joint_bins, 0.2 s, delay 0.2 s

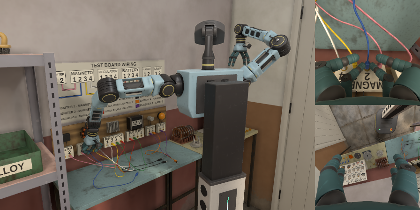R joints 32 140 -4 106 143 -108 -82, 263 -393 625, 0 0 -100, 0 100 0, 112, tips 19 -66 131, 19 66 131, -19 66 131, -19 -66 131. L joints 21 93 -64 89 84 -28 -68, 377 585 122, 33 12 -94, -33 94 0, 29, tips 19 23 109, 19 -23 109, -19 -11 133, -19 11 133. Torso joints 853. Base. Camera -946 687 692, 90 -37 -22, -38 -93 -1

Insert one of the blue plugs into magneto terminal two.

127 128 128 128 128 128 128 255 128 128 128 128 128 128 128 128 128 128 128 128 129 126 129 125 129 126 125 68 128 128 128 128 128 128 128 128 128 128 128 128 128 128 128 128
